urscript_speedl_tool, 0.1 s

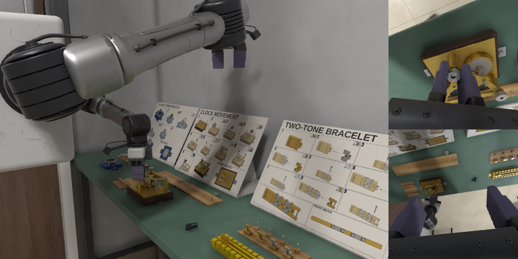R 109 -27 1020, 0 100 0, 54 0 -84, 94. L -194 337 1030, 0 100 0, -6 0 100, 18. Base. Camera 424, 0 17 98, 100 2 0

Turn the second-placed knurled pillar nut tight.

speedl(in_tool([0.000, 0.000, 0.000, 0.00, 0.00, 0.00]), a=5) # right
rq_move(0) # right
speedl(in_tool([0.000, 0.000, 0.000, 0.00, 0.00, 0.03]), a=5) # left
rq_move(179) # left
set_base([0.000, 0.000, 0.00])
